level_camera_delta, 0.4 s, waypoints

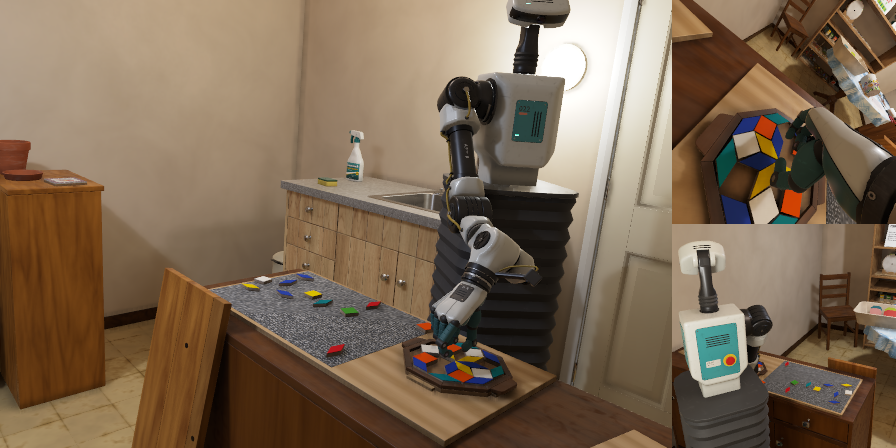R 262 449 956, 0 100 0, -77 0 -63, 20, tips 17 23 106, 17 71 107, 7 44 71, -10 41 62, -22 40 56. Base. Camera 496, 1 21 98, 100 -7 0

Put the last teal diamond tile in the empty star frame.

R407499611500549501499t500500500i500501500m500499503r500500503l500500503 B500500500
